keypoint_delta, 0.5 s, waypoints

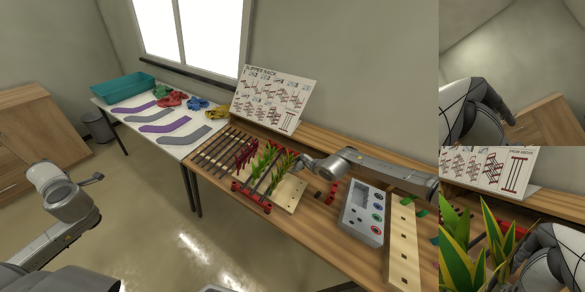R 344 637 518, -44 87 19, 41 0 91, 7, tips 16 34 133, 17 68 135, 7 47 80, -11 43 71. L -554 453 350, -55 68 48, 63 72 -30, 14, tips 15 -29 134, 17 -72 135, 7 -47 80, -11 -44 71. Base. Camera 714, 0 69 73, 100 0 0

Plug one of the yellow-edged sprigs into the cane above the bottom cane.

R492514502500501497504500505t500499501i500499500m500500501r501500500 L500500500497497501503503499t500500500i500500500m500500500r500501500 B500500500
